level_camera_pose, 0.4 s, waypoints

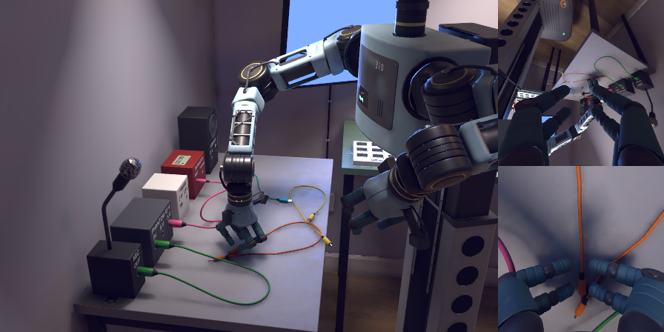R -32 713 1089, 0 100 0, 68 0 -73, 18, tips 18 -17 109, 19 17 108, -19 17 108, -19 -17 108. L 188 423 734, -22 74 63, -94 0 -33, 31, tips 19 24 131, 19 -23 131, -19 -23 131, -19 24 131. Base. Camera 717, -1 41 91, 100 2 0
R492678522500600500568500427018t500500500i500500500m500500500r500500500 L547606434478574563406500467031t500500500i500500500m500500500r500500500 B500500500

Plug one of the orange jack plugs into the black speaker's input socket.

R492681522500600500568500427018t500500501i500501501m500500501r500499501 Li500499500m500499500r500501500
